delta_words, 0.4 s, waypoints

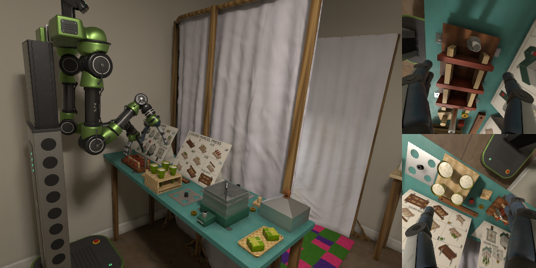R -254 363 1317, 5 100 3, -97 4 24, 126, tips 0 -75 146, 12 74 147, -12 74 147. L -457 548 1647, 1 100 1, 65 -2 76, 126, tips 0 73 146, 12 -74 147, -12 -74 147. Base. Camera 1436, 1 23 97, 100 -6 0

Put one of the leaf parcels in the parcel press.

R right 0t500501500i500500500m500500499 L right 61 up 76 near 2 ccw 30 tipright 3 close 1t500502500i500500500m500501500 B500500500
